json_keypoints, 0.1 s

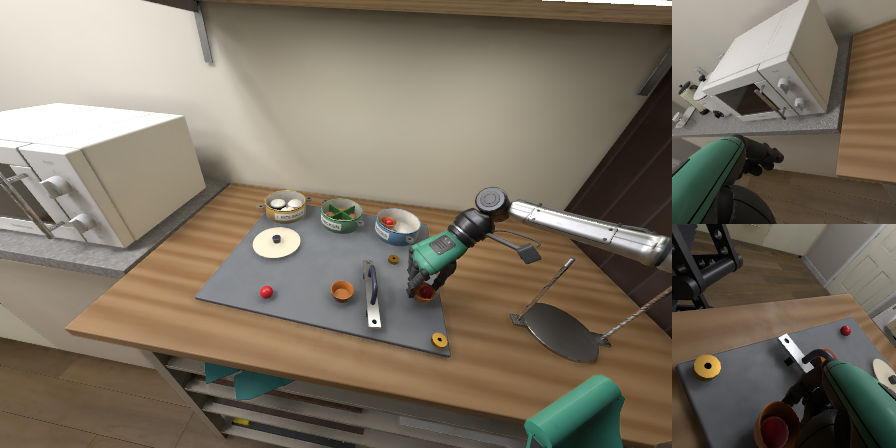R 379 -353 48, 1 0 -100, 5 100 0, 27, tips 15 18 124, 15 76 126, 6 44 67, -10 41 60, -21 40 54. L 418 331 313, 0 0 -100, -98 -17 0, 96, tips 15 12 123, 21 -106 124, 4 -106 125, -13 -107 122, -28 -104 102. Base. Camera 150 -34 460, 74 -32 -59, -36 -93 5
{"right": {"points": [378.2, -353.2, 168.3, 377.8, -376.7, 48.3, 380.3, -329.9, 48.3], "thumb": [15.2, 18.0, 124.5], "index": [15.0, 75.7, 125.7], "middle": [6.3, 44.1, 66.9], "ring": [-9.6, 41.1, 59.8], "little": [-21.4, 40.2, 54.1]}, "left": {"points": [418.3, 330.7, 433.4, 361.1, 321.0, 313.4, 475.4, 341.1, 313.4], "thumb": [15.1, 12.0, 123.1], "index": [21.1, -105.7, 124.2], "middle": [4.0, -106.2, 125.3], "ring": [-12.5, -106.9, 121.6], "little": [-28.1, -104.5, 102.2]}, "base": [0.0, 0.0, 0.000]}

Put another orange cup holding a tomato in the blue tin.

{"right": {"points": [402.1, -366.8, 195.3, 398.8, -382.3, 75.3, 407.1, -351.7, 75.3], "thumb": [16.1, 23.8, 123.5], "index": [15.5, 70.0, 125.1], "middle": [6.3, 44.6, 66.5], "ring": [-9.7, 40.8, 60.0], "little": [-21.2, 40.2, 54.0]}, "left": {"points": [418.2, 331.0, 433.3, 361.1, 321.2, 313.3, 475.3, 341.2, 313.3]}, "base": [0.0, 0.1, 0.000]}
